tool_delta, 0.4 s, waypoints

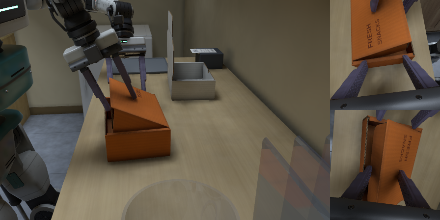R -116 292 704, 37 93 7, 91 -38 17, 63. L -111 322 834, 10 84 -54, -98 0 -18, 83. Base. Camera 401, 0 41 91, 100 0 0

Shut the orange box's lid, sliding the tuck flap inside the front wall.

R500497508508500499503 L494501508500499500501 B500500500
